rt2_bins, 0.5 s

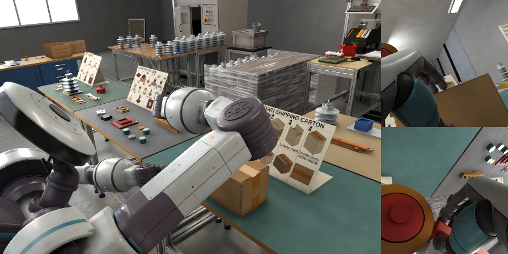R 811 214 335, 100 -3 1, 3 74 -68, 16, tips 26 40 153, 34 77 154, 9 77 153. L 705 42 135, 67 -52 -53, -51 19 -84, 72, tips 21 -12 153, 30 -103 155, 6 -105 155. Base. Camera 26 -706 796, 57 72 -41, 77 -64 -5

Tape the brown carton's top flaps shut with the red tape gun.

0 127 180 97 64 129 128 254 126 128 128 127 127 128 128 129 129 128 128 128 128 128 128 135 128 128 128 128 128 128 128 129 128 128 128 128
